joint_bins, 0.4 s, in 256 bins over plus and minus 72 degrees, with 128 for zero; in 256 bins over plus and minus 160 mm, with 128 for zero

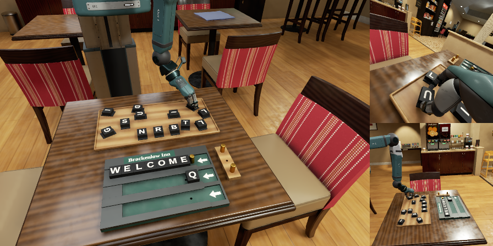R joints -36 76 112 -50 30, 413 296 784, -7 32 -94, 98 21 0, 21, tips 15 21 124, 15 71 125, 6 44 65. Torso joints 805. Camera 1182 -1 1328, -74 25 -62, 32 95 1

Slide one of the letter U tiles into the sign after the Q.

129 122 133 129 131 17 128 128 128 128 128 128 128 128 128 128
